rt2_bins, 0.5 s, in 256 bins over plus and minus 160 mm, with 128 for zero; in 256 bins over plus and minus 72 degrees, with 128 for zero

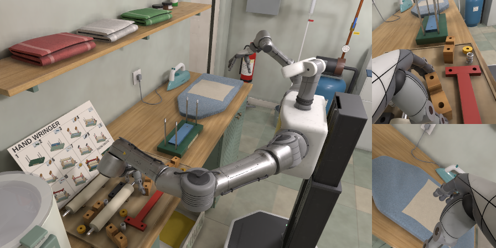R 412 -534 1106, 0 0 -100, 100 0 0, 104, tips 9 -10 133, 25 112 135, 7 113 135, -11 113 131. L 596 374 906, -39 -11 -91, -26 96 0, 82, tips 11 -2 134, 26 -100 135, 7 -100 136, -11 -44 70. Base. Camera 164 1111 1747, 28 -79 -54, -93 -35 3

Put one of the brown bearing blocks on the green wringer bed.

0 128 128 128 128 128 128 0 128 128 128 128 128 128 128 128 128 128 128 128 129 124 164 128 128 135 94 128 120 127 128 135 129 128 135 128 128 128 125 128 128 128
